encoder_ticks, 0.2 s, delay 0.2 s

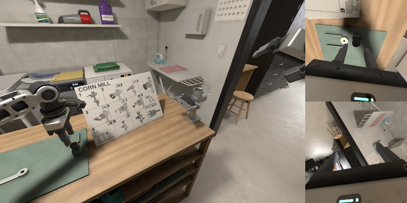R joints 68 38 -26 103 37 -91 51, 596 -269 1264, 88 0 -47, 18 93 33, 110. L joints 18 78 -15 107 80 -96 144, 365 436 974, 0 0 -100, -83 -56 0, 47. Torso joints 459. Base. Head 14 32. Camera 127 22 1354, 82 20 -53, 24 -97 0
2826,2479,1748,3220,2467,1016,2625,110,2249,2935,1880,3262,2957,950,3684,47,459,0,0,2048,2207,2412

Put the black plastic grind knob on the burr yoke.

2826,2478,1748,3220,2466,1016,2625,110,2232,2931,1875,3259,2945,972,3681,47,459,0,0,2048,2205,2412
